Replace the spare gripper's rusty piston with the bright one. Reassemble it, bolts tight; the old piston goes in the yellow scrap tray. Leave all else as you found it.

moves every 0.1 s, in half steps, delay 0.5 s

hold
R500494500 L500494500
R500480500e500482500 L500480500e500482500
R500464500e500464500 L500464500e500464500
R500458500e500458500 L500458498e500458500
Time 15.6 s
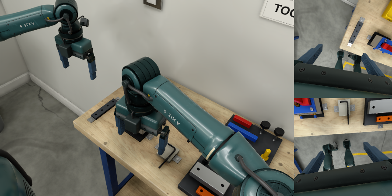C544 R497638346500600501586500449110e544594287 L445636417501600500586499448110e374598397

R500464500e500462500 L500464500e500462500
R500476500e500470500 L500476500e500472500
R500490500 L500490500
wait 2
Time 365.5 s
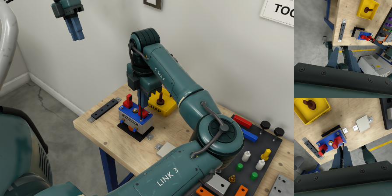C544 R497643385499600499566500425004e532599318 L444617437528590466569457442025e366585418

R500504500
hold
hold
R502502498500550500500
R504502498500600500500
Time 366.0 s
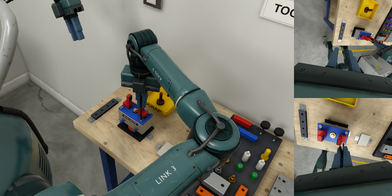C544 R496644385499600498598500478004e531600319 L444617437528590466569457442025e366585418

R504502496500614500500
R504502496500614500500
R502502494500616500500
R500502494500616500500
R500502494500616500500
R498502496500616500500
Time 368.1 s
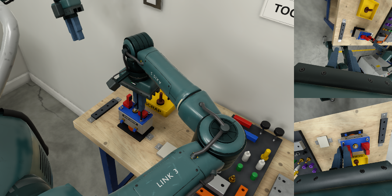C544 R495644382501600501420501561004e533598317 L444617437528590466569456442025e366585418

R504502506500606500500
R504494502500558500500
R500488500500502500500
R498488498502446500500
R498494496502406500500
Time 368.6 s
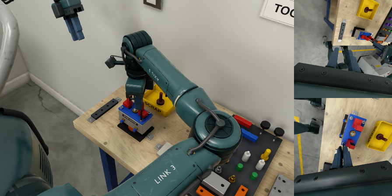C544 R494644384502600499519500598004e531598319 L444617437528590466569456442025e366585418

R498498494500390500500
R498500494500386500500
R500502494500386500500
R502502494500386500500
R504500494500386500500
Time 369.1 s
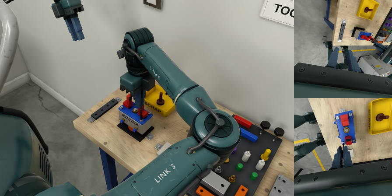C544 R495643385501600499556500583004e531598319 L444617437528590466569457442025e366585418

R504500496500386502500
R504500498500386502500
R506500498500386500500
R506500498500386500500
R506500500500386500500
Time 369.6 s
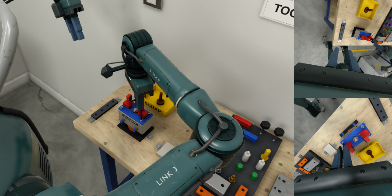C544 R494643383502600501464500593004e532598318 L444617437528590466569456442025e366585418

R506500502500386502500
R506500502500386502500
R506500504500386500500
R504500506500386500500
R502500506500386500500
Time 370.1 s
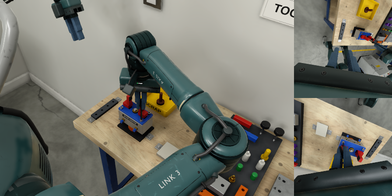C544 R496643382500600502400500500004e534599316 L444617437528590466569456442025e366585418

R500500504500386500500
R500500506500386502500
R500500506500386502500
R498500506500386500500
R496500506500386500500
